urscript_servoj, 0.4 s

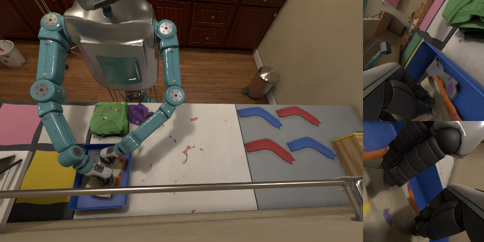R joints 80 6 -89 35 105 -37 -83, 691 -46 49, 50 -8 -86, 4 100 -7, 0, tips 15 37 126, 22 51 126, 4 50 127. L joints 72 12 -79 61 93 -41 -60, 581 -40 46, 26 -13 -96, -1 99 -14, 0, tips 11 -41 124, 21 -47 124, 4 -52 126. Torso joints 298. Base. Camera 782 239 905, -44 10 -89, 4 100 9
servoj([1.4036, 0.1052, -1.5610, 0.6109, 1.8393, -0.6493, -1.4509]) # right
rq_move(255) # right
set_thumb([0.015, 0.037, 0.126]) # right
set_index([0.022, 0.051, 0.126]) # right
set_middle([0.004, 0.050, 0.127]) # right
servoj([1.2535, 0.2106, -1.3790, 1.0610, 1.6297, -0.7203, -1.0450]) # left
rq_move(255) # left
set_thumb([0.011, -0.041, 0.124]) # left
set_index([0.021, -0.047, 0.124]) # left
set_middle([0.004, -0.052, 0.126]) # left
set_torso([0.298])
set_base([0.000, 0.000, 0.0000])

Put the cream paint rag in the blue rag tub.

servoj([1.3798, 0.0663, -1.5367, 0.5410, 1.8505, -0.6499, -1.5049]) # right
set_thumb([0.019, 0.077, 0.106]) # right
set_index([0.018, 0.025, 0.112]) # right
set_middle([0.005, 0.035, 0.119]) # right
servoj([1.2310, 0.2135, -1.3686, 1.0414, 1.6396, -0.7167, -1.0848]) # left
set_thumb([0.020, -0.077, 0.106]) # left
set_index([0.018, -0.026, 0.113]) # left
set_middle([0.005, -0.039, 0.118]) # left
